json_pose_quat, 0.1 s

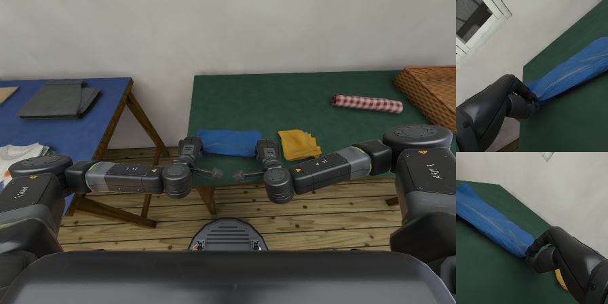R 406 -119 823, 42 -1 -91, 91 -3 42, 0, tips 14 36 124, 22 48 125, 8 49 126, -13 47 122, -28 49 110. L 417 110 824, 42 -1 -91, -91 2 -42, 0, tips 17 -39 125, 22 -53 126, 6 -46 124, -13 -47 122, -27 -49 110. Base. Head 0 54. Camera 98 0 1332, 52 0 -85, 0 -100 0
{"right": {"position": [0.406, -0.119, 0.823], "rotation": [0.154, 0.701, 0.679, 0.152], "gripper": 0.000, "thumb": [0.014, 0.036, 0.124], "index": [0.022, 0.048, 0.125], "middle": [0.008, 0.049, 0.126], "ring": [-0.013, 0.047, 0.122], "little": [-0.028, 0.049, 0.110]}, "left": {"position": [0.417, 0.110, 0.824], "rotation": [0.150, -0.681, 0.700, -0.156], "gripper": 0.000, "thumb": [0.017, -0.039, 0.125], "index": [0.022, -0.053, 0.126], "middle": [0.006, -0.046, 0.124], "ring": [-0.013, -0.047, 0.122], "little": [-0.027, -0.049, 0.110]}, "base": [0.000, 0.000, 0.000], "head": [-0.001, 0.949]}

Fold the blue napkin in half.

{"right": {"position": [0.403, -0.120, 0.821], "rotation": [0.157, 0.700, 0.679, 0.154], "thumb": [0.019, 0.071, 0.107], "index": [0.019, 0.029, 0.115], "middle": [0.005, 0.038, 0.120]}, "left": {"position": [0.414, 0.110, 0.822], "rotation": [0.152, -0.680, 0.700, -0.158], "thumb": [0.019, -0.074, 0.107], "index": [0.018, -0.029, 0.115], "middle": [0.005, -0.039, 0.120], "ring": [-0.013, -0.048, 0.122]}}
